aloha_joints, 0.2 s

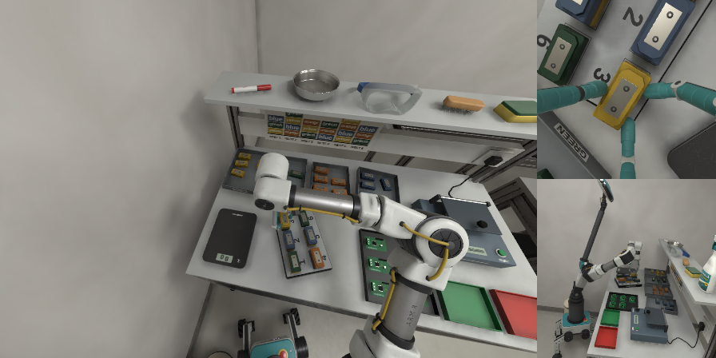R joints 150 30 -105 104 127 -98 -21, 570 -113 78, -7 -14 -99, -1 99 -14, 39, tips 0 -28 199, 20 14 198, -20 14 198. Torso joints 141. Base. Camera 313 -17 737, 56 -9 -82, -16 -99 0
[2.611, 0.528, -1.829, 1.820, 2.222, -1.717, -0.373, 0.22, 0.000, -0.028, 0.199, 0.020, 0.014, 0.198, -0.020, 0.014, 0.198, 0.141, 0.000, 0.000, 0.000]

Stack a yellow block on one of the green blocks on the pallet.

[2.606, 0.513, -1.837, 1.821, 2.206, -1.723, -0.374, 0.14, 0.000, -0.022, 0.198, 0.017, 0.010, 0.197, -0.018, 0.010, 0.197, 0.141, 0.000, 0.000, 0.000]
